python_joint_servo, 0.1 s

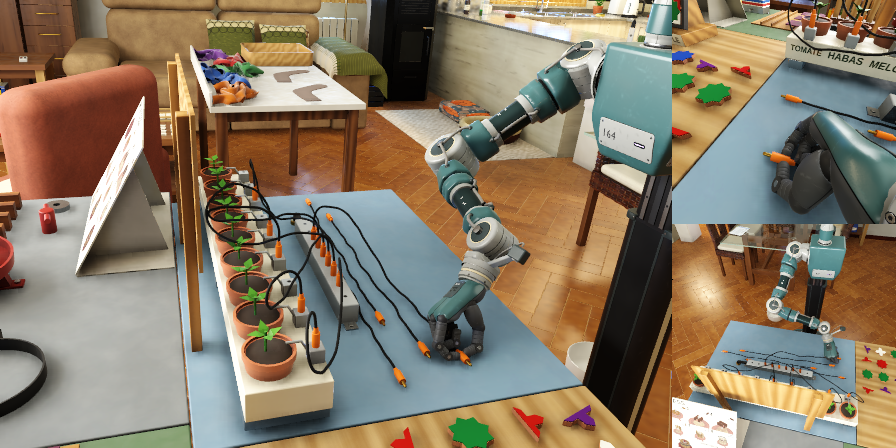R joints 49 17 -86 93 12 -53 104, 505 172 796, 1 52 -86, 100 -1 0, 0, tips 18 35 106, 19 56 107, 7 44 71, -9 40 63, -21 39 57. Torso joints 716. Base. Camera 998 841 1414, -32 -85 -42, -94 33 5
arm.servo_j([0.863, 0.296, -1.509, 1.631, 0.202, -0.932, 1.815])
arm.gripper.move(0.000)
arm.move_thumb(0.018, 0.035, 0.106)
arm.move_index(0.019, 0.056, 0.107)
arm.move_middle(0.007, 0.044, 0.071)
arm.move_ring(-0.009, 0.040, 0.063)
arm.move_little(-0.021, 0.039, 0.057)
torso.move(0.716)
base.move(0.000, 0.000, 0.000)

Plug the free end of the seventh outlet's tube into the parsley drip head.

arm.servo_j([0.919, 0.320, -1.526, 1.687, 0.247, -0.983, 1.801])
arm.move_thumb(0.020, 0.054, 0.095)
arm.move_index(0.023, 0.039, 0.096)
arm.move_middle(0.007, 0.044, 0.068)
arm.move_ring(-0.009, 0.040, 0.061)
arm.move_little(-0.020, 0.040, 0.054)
